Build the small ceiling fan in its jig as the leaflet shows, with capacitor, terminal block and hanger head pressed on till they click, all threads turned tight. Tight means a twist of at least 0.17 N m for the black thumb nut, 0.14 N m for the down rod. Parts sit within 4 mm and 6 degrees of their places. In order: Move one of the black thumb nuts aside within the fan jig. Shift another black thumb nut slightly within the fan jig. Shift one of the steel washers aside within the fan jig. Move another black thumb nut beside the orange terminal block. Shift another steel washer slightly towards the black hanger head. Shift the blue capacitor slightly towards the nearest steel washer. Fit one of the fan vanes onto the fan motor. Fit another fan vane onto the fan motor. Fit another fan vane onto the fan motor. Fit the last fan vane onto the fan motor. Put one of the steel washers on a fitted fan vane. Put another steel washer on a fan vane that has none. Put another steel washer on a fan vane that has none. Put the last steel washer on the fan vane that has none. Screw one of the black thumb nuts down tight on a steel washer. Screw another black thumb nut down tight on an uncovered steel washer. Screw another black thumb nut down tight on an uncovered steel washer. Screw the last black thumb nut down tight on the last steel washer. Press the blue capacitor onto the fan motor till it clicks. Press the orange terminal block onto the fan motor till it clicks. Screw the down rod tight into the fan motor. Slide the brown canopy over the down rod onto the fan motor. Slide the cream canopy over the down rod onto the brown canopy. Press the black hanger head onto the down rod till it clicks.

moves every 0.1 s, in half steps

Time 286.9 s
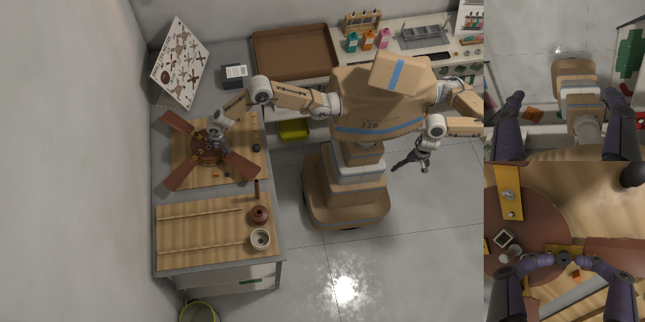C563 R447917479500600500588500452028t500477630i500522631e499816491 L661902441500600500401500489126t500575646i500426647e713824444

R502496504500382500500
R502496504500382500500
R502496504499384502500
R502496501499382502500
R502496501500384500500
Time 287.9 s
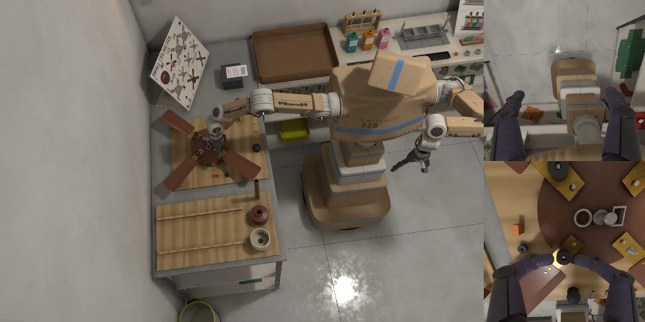C563 R447917479500600501487499599028t500477630i500522631e500818477 L661902441500600500401500489126t500575646i500426647e713824444

R502496501497382500500
R500498503498382499500
R502500504500388500500
R503502503500412500500
R503502503500444500500
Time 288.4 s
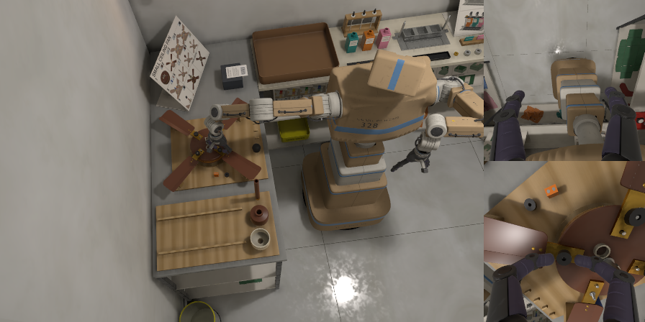C563 R447917479500600500409500541028t500477630i500522631e499822472 L661902441500600500401500489126t500575646i500426647e713824444

R503500503500470500500
hold
hold
hold
R500496503498504499500t500506500i500495500
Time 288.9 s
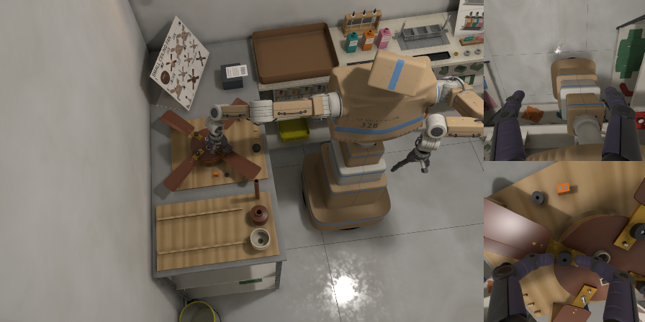C563 R447918479500600500404500529028t500477630i500522631e499823471 L661902441500600500401500489126t500575646i500426647e713824444

R500496503498508499500
R502498501499516502500i500495500
R502498501499528502500t500498500i500495500
R502496501500550500500i500499500
R503496503500572500500t500504497i500491495
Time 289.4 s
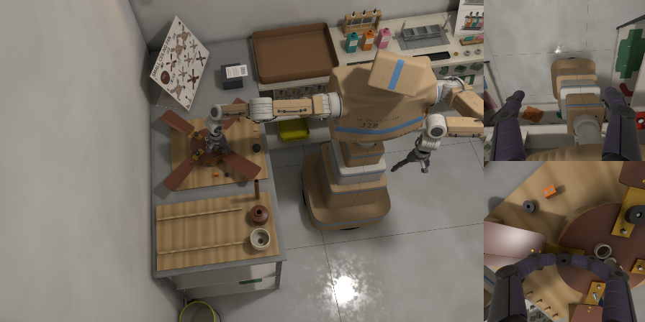C563 R447918479500600500417500556020t500480630i500517631e499822473 L661902441500600500401500489126t500575646i500426647e713824444

R503496503500594500500t500511494i500483490
R503496503500610500500t500515491i500477485
R504496501500616500500
R504496501500620500500t500515492i500477486
R502496501500618500500
